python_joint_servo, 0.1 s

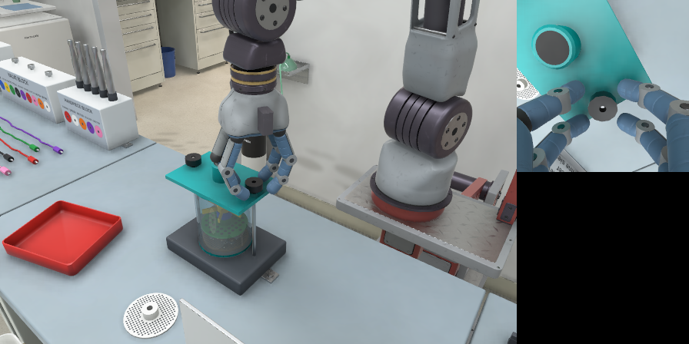R joints 16 5 116 0 59 -166, 703 -116 182, 0 0 -100, -87 49 0, 29, tips 18 -23 146, 18 21 146, -18 21 146, -18 -21 146. Torso joints 355. Base. Camera 1080 207 511, -65 -54 -53, -64 77 0
arm.servo_j([0.278, 0.087, 2.031, -0.004, 1.022, -2.900])
arm.gripper.move(0.029)
arm.move_thumb(0.018, -0.023, 0.146)
arm.move_index(0.018, 0.021, 0.146)
arm.move_middle(-0.018, 0.021, 0.146)
arm.move_ring(-0.018, -0.021, 0.146)
torso.move(0.355)
base.move(0.000, 0.000, 0.000)

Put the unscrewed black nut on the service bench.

arm.servo_j([0.279, 0.087, 2.030, -0.004, 1.022, -2.897])
arm.gripper.move(0.037)
arm.move_thumb(0.018, -0.026, 0.146)
arm.move_index(0.018, 0.026, 0.146)
arm.move_middle(-0.018, 0.026, 0.146)
arm.move_ring(-0.018, -0.026, 0.146)
